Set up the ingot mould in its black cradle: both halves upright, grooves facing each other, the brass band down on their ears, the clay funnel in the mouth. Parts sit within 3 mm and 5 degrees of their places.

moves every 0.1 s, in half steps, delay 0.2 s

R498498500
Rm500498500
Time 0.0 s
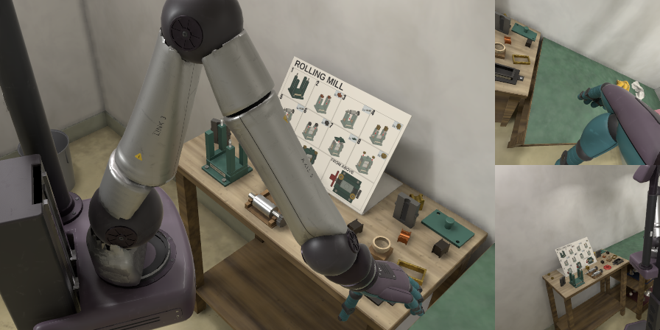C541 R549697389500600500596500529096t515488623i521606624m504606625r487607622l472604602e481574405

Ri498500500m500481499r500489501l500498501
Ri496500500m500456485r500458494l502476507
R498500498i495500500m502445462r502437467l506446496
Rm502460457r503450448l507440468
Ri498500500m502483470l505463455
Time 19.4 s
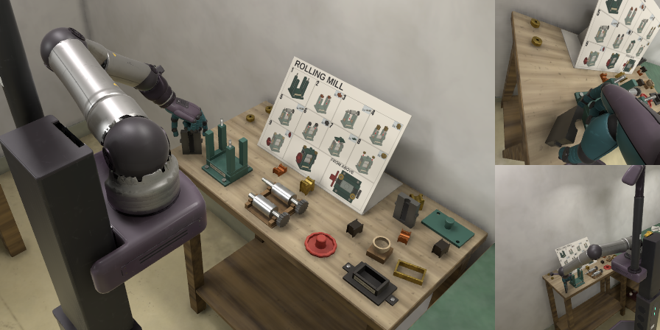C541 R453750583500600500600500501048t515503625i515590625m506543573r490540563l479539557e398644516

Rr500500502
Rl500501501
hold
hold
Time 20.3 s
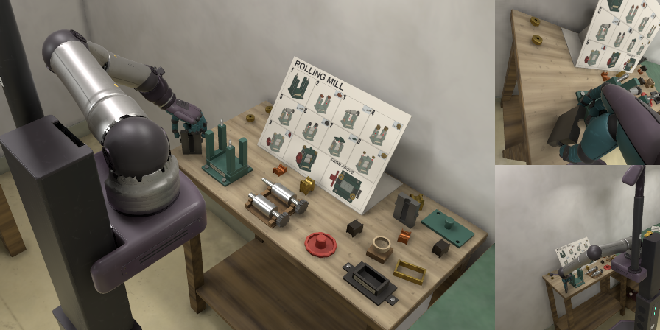C541 R453752584500600500600500500043t515507625i515585625m506543574r490540566l479539559e398645516

Rt500503500i501500500
Rt499503500i500501500
Rt500503500
Rt500503500
Rt500503500
Ri500496500
Rt501509499i501489499m500500498r500500498l500500498
Rt501516498i502482498m500500497r500500497
Rt501518497i502481498m500500497l501500497
R498490498t501520497i502480498m500500497r500500497
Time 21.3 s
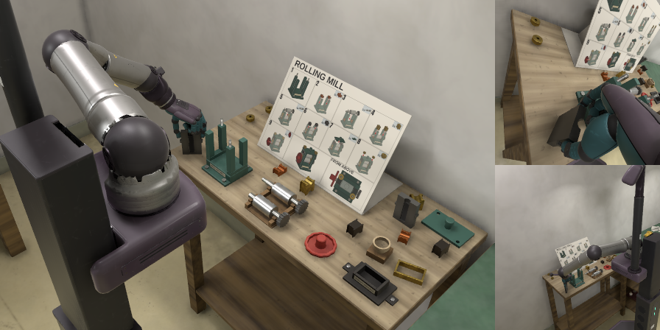C541 R453752584500600500600500500036t515512625i515583625m506543573r490540565l479539558e398645516

R496472496m500500497r500500497l501501498
R487448487500496500500m500500497l500500498
R472422472500488500500i501480497m500500497r500500497l500500498
R460398454500478500500
R459384434500466498500m500500497r499501497l500501498
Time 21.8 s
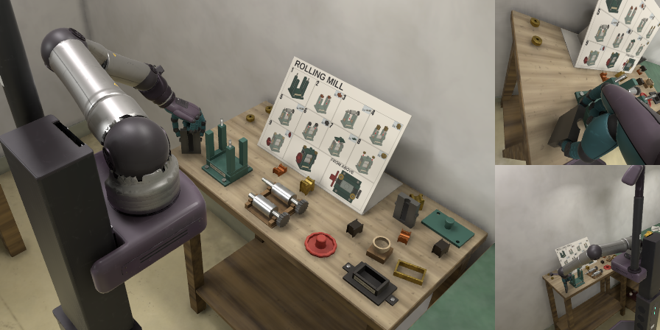C541 R453749583500600500600500500035t515513624i516582626m506543568r491540561l479540555e397643516

R472376421500458498500
R494378409500452498500
R518386403500450498500m500501498r500501499l500501498
R541398397500448496500
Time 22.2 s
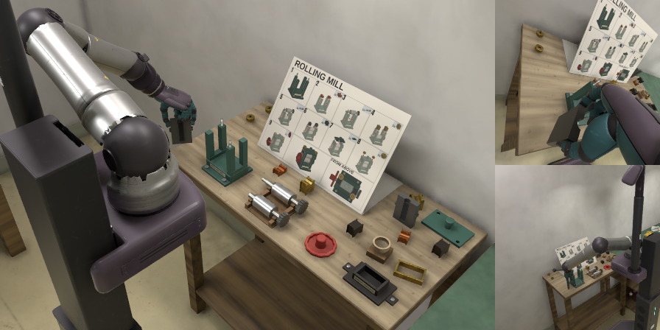C541 R447733575501600500599499515035t515513624i515582625m506543565r490541558l479540553e390626505

R563410397502448496500
R579424396502450496500m500501499r500501499
R593434397502450496500
R601448398502450496500
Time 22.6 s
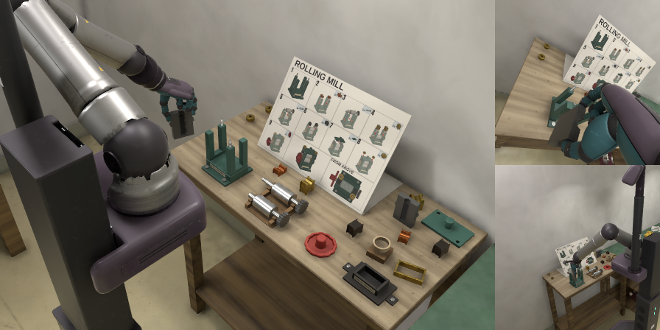C541 R451716560502600501591498542036t515513624i515582625m506544563r490542557l478541551e391604491

R607458401502450496500
R612468403502450496500
R614474405502450496500e644440504
R618480407502450498500e656452509
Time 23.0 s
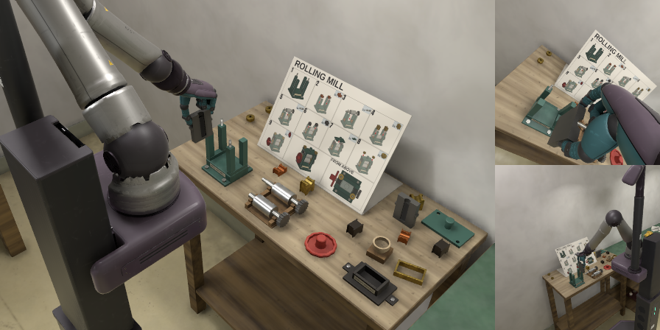C541 R467707544503600503575496566036t515513624i515582625m506545562r490542556l478541551e404589485

R618486407502450498500e659468515
R618492407502450500500e657486521
R618498407502450500500e652506531
R618504407502450502500
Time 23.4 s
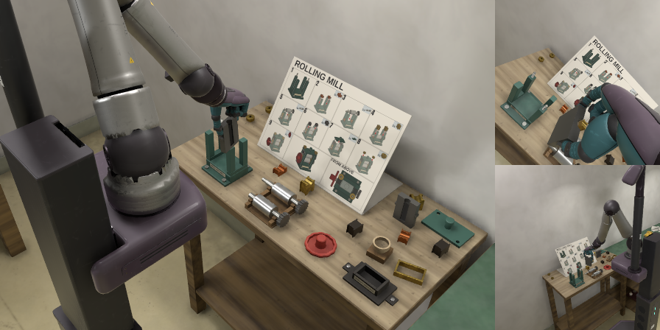C541 R486704530504600505554494584036t515513624i515582625m506545562r490542556l478541551e428580487

R618510407500450502500
R618516405498450502500
R618520403498450502500e655568539
R618524403498450502500
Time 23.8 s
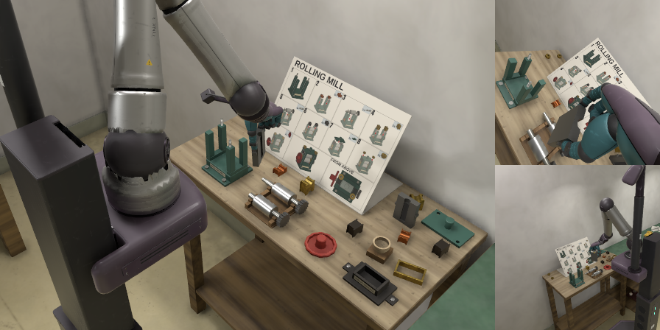C541 R505705517503600506529493595036t515513624i515582625m506545562r490542556l478541551e452582493

R616528403496450502500
R614532403496450502500
R610536403496452502500
R608540403496452500500
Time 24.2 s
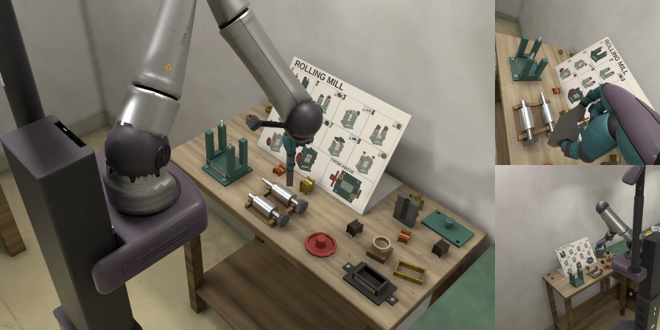C541 R524709503501600505502495600036t515513624i515582625m506545562r490542556l478541551e476593499

R604544404496452500500
R602548404496452498500e616600461
R598554402496452498500
R593558399496452498500
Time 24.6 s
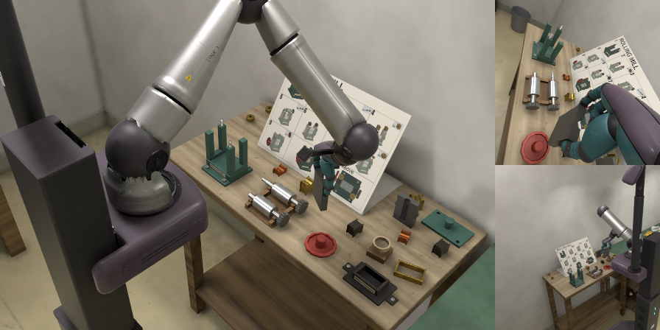C541 R542716488499600503475497597036t515513624i515582625m506545562r490542556l478541551e498607496

R585564397498452498500
R577568396498454498500
R567570399498460498500
R552566408498470498500
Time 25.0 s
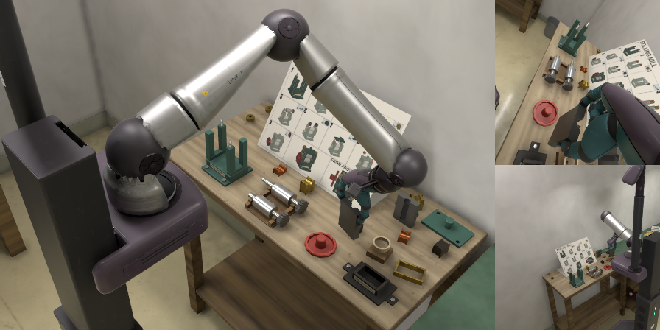C541 R558725472499600501450499587036t515513624i515582625m506545562r490542556l478541551e515623488

R534560429498482500500
R516552455500490500500
R506538480
R499522494t502520497r500501500
